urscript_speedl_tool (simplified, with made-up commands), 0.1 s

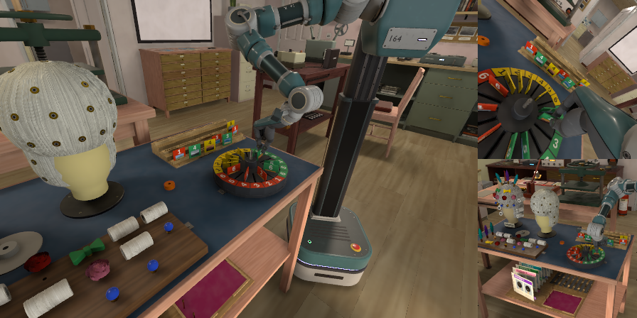R 88 344 672, -5 100 5, -74 -7 67, 0, tips 16 38 125, 17 51 125, 6 45 63, -10 43 56, -22 42 50. Base. Camera 414, 2 50 87, 100 -4 0

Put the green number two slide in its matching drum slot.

speedl(in_tool([-0.003, 0.000, 0.019, 0.02, 0.02, 0.00]), a=5)
rq_move(255)
set_thumb([0.000, 0.000, 0.000])
set_index([0.000, 0.000, 0.000])
set_middle([0.000, 0.000, 0.000])
set_ring([0.000, 0.000, 0.000])
set_little([0.000, 0.000, 0.000])
set_base([0.000, 0.000, 0.00])
